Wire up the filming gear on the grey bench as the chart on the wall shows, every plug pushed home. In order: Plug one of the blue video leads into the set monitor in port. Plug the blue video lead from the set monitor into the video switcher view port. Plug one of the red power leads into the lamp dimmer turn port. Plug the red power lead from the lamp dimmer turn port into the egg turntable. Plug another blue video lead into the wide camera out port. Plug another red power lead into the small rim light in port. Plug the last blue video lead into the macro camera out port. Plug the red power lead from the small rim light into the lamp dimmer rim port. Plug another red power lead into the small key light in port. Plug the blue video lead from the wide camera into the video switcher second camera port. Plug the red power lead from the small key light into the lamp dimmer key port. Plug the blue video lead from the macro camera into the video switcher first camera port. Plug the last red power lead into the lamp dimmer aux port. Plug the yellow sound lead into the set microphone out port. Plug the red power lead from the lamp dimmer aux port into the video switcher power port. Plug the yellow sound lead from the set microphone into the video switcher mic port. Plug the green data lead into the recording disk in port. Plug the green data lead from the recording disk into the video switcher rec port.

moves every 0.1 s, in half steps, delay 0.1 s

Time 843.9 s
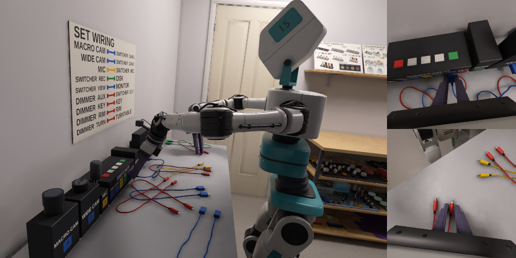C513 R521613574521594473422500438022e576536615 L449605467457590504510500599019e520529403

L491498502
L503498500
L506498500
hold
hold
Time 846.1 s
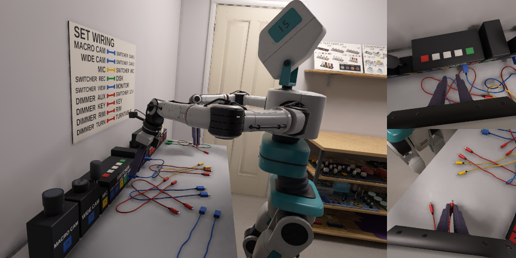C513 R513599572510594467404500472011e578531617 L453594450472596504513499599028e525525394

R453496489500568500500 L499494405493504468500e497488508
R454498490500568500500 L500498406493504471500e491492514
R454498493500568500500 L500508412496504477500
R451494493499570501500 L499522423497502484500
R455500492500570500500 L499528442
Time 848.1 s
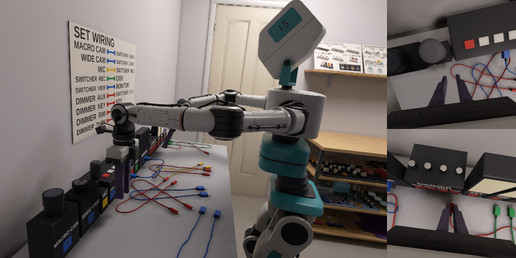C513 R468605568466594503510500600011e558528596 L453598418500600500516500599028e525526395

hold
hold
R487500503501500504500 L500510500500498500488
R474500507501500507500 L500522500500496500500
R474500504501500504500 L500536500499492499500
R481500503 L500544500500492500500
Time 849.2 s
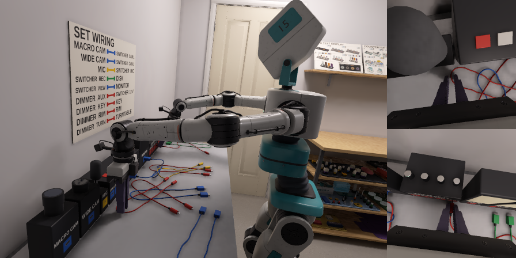C513 R460605569464593504510500600011e555530591 L453612418500600500509500600016e524531396

R467498502 L499514501
R470498502
R480498502
R492498499 L497504500
R504500499
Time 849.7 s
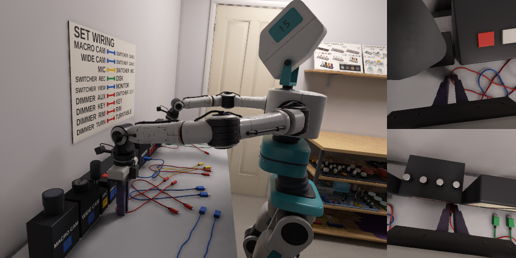C513 R459605570465594504510500599011e553531586 L453614418500600500509500600016e524532397

R506500498500500506500
hold
R504498499 L497504500
hold
hold
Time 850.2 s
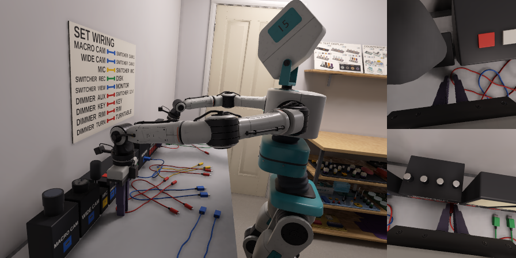C513 R459605570462592504510500599011e555531590 L453614418501600500509500600016e524532397

R500500500500500500500
hold
hold
hold
R500500500
hold
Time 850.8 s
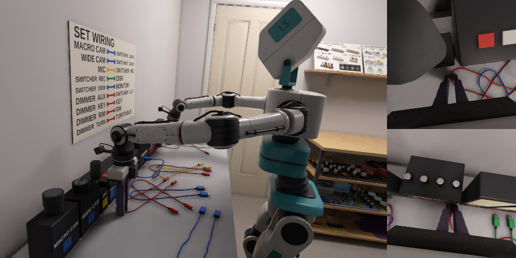C513 R459605570462592504510500599011e555531590 L453614418500600500509500600016e524532397

hold
hold
R500500500500500500510 L500504500500500500484
hold
hold
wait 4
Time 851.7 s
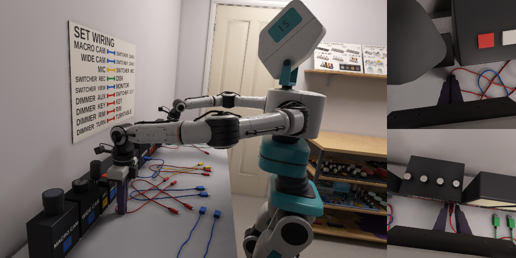C513 R459605570462592504510500599021e555531590 L453614418500600500509500600003e524532397

R504490499 L500492500
R511476498500500497500 L500474500
R527460500500488500500 L504438507
R543452500500470500500 L509404519
R552458505499454501500 L517384531
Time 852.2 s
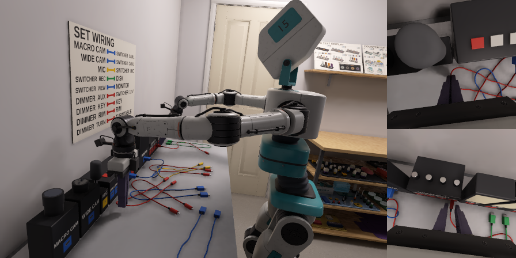C513 R462600569462593503506500600021e557528594 L453608418500600500509500600003e524530396

R558476505499442501500 L520378538e501454499
R556490506500434503500 L524380548e500452506
R556496506497432503500 L530386561e495458512
R559498507497432503500 L539406575e493464517
R559496507499432501500 L548428594501498499500e490466522
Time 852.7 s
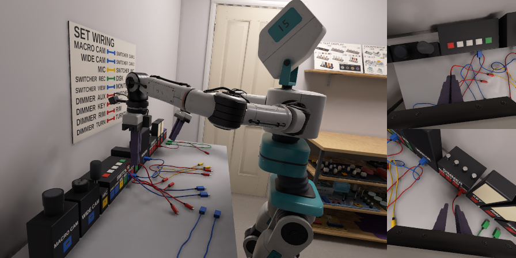C513 R478593571465591479448500586021e571528611 L460573432499600500509500600003e525518395

R560498508499432501500 L553440602503498500500
R560496508496434501500 L550438602503498503500
R560496508496434501500e520506514 L540420579508498509500
R562496510497432500500e508500506 L523396547512498516500
R563496511497432500500 L513380523514496519500
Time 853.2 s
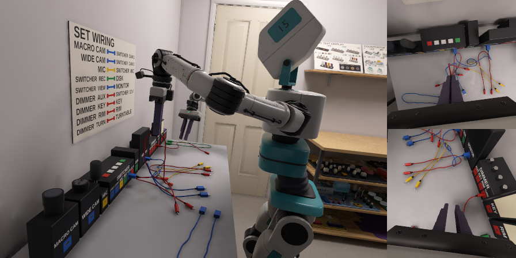C513 R495592573483590459408500538021e579531618 L473552457493600503507497600003e523510401

R563496511497432500500 L507374517513496521500
R563496514497432500500 L507372526512498519500e510446515
R563494514497432500500 L508372539512498516500e514432525
R566498514497434500500 L510380550511498512500e515428538
R567500516497434497500 L512396562511498509500e510438547
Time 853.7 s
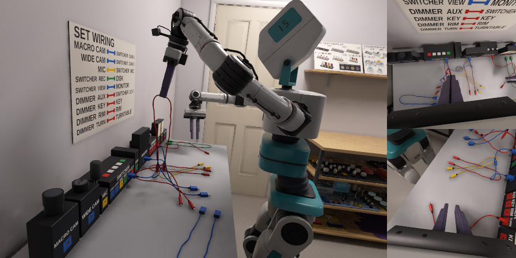C513 R513591577511589455403500475021e579532618 L475517465476596515505486599003e527496403

R567508518497442497500 L512432574509498508500e510448545
R564520518499458499500 L514474586511498506500e503468537
R557526516499476499500 L518502602511496501500e492486542
R539524511499490499500 L521514617511496498500e484492557
R518516505 L521520626512498495500e482492567
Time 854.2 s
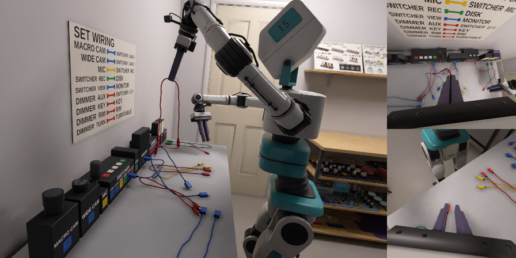C513 R529594581529588461420500440021e583533620 L479506485472593522503478598003e528484416

R507508502 L523522629512498492500e484496573
L523522629513496494500e487498576
L523522632514496495500
L523520632516498497500
L524522630516498497500
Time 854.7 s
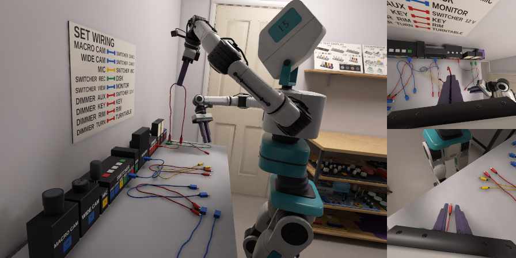C513 R531597581530587461421500439021e585534621 L486512524477592532498467594003e524483437

L522522625517498498500
L521522617516498500500
L521526596511498498500
L520532568504498496500
L512526538500498497500
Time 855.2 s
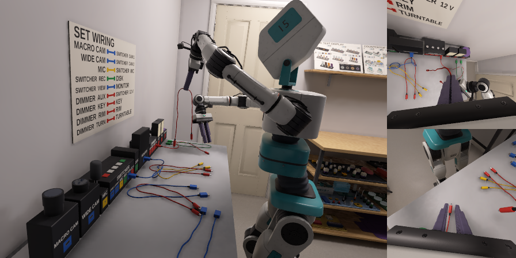C513 R531597581530587461421500439021e585534621 L493519555479589541495457590002e524487458

L506512513500498497500
L501502501
hold
hold
hold
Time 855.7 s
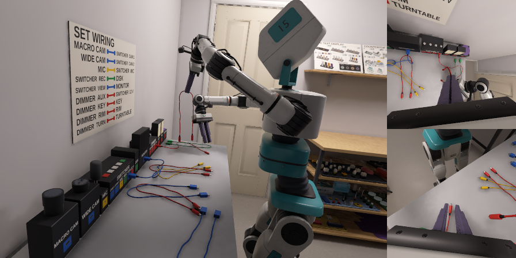C513 R531596581530587461421500439021e585534621 L494522558480589541493457590002e524489462

hold
hold
L507546507496498498500e496510504
L515592511492498494500e488526508
L520606493485498489500e483532505
